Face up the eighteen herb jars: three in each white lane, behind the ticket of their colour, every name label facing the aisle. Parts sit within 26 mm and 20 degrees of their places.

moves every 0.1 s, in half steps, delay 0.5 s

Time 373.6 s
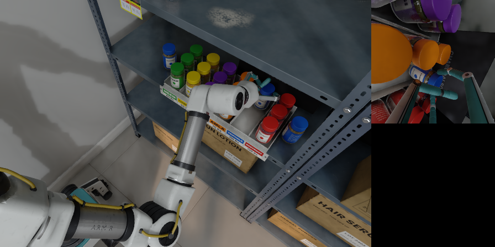C559 R568673392555559559557422524074t500554654i519510699m451527700e482663276

Rm501500500
hold
hold
R484490485
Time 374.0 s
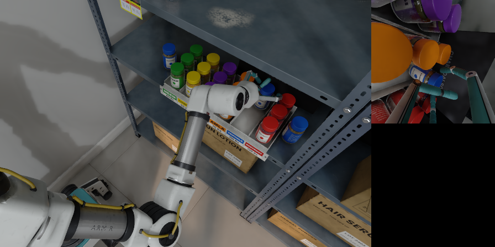C559 R568673392555559560557422524083t500554654i525514699m447530699e482663277

R468482473500498500500
R448476468499496501500
R431474477499492501500
R418474492497490503500e497502468
R404476504497486503500
R393478518497484503500
R384482531497480503500
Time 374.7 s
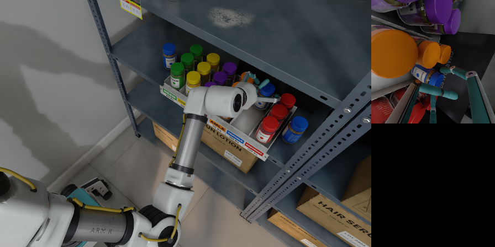C559 R564671388554559560557422525083t500554654i525514699m447530699e481664272

R377486544496478502500
R375488553494476503500
R372490564494476503500
R374492574494474503500
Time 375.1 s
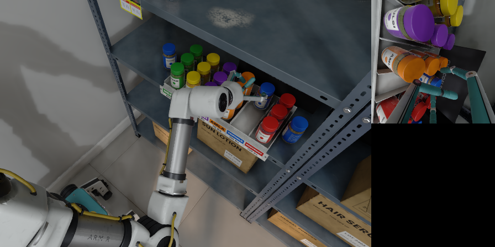C559 R549667388549560563556423530083t500554654i525514699m447530699e480665268

R374496583494472503500
R379498587494472503500
R385498589494474503500
R390500592494474503500
